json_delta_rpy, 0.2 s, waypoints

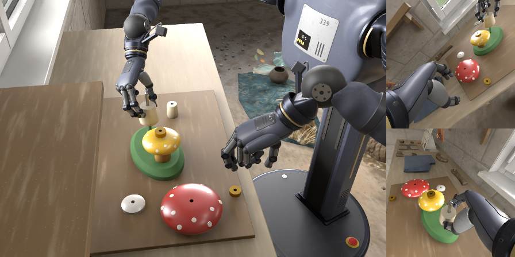R 540 -150 142, -20 43 -88, 90 43 0, 38, tips 15 21 124, 23 74 125, 6 75 125, -10 43 56, -22 42 51. L 471 220 215, 0 0 -100, -86 50 0, 54, tips 15 -12 124, 23 -81 125, 6 -81 126, -10 -40 66, -21 -39 59. Base. Camera 859 674 793, -38 -67 -64, -87 50 -1

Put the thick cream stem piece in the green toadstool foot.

{"right": {"position": {"x": 0.2, "y": 0.0, "z": -28.2}, "rotation": {"roll": 0.0, "pitch": -0.1, "yaw": 0.0}, "grip": 0.24, "thumb": {"thumb_x": 3.4, "thumb_y": 32.8, "thumb_z": -10.2}, "index": {"index_x": -1.8, "index_y": -17.3, "index_z": -4.0}, "middle": {"middle_x": -0.5, "middle_y": -16.6, "middle_z": -5.3}, "ring": {"ring_x": -0.1, "ring_y": 0.3, "ring_z": -0.1}, "little": {"little_x": 0.6, "little_y": -0.4, "little_z": 0.4}}, "left": {"position": {"x": -0.1, "y": 0.0, "z": 0.2}, "grip": 0.57, "thumb": {"thumb_x": -0.3, "thumb_y": 0.3, "thumb_z": 0.0}, "index": {"index_x": 0.0, "index_y": -0.5, "index_z": 0.0}, "middle": {"middle_x": -0.5, "middle_y": -0.7, "middle_z": 0.0}, "ring": {"ring_x": -0.1, "ring_y": -0.3, "ring_z": -0.7}, "little": {"little_x": -0.5, "little_y": 0.0, "little_z": -0.6}}}
